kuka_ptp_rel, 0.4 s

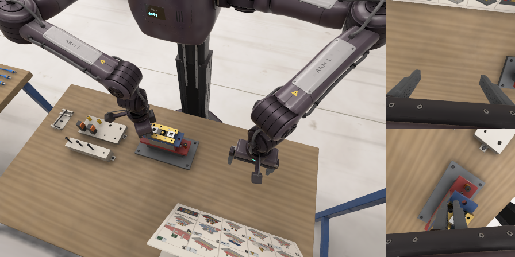R joints 94 13 -110 101 -70 0 50, 402 -8 149, 0 0 -100, -79 -61 0, 9. L joints 112 69 -129 108 -70 2 -53, 423 361 172, 0 0 -100, 1 -100 0, 110. Torso joints 869. Base. Camera 709 287 857, -46 -18 -87, -31 95 -3

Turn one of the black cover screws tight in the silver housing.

R: PTP_REL {A1 -0.02, A2 0.11, A3 0.21, A4 0.11, A5 -0.25, A6 -0.07, A7 1.23}
R: GRIP(18.8)
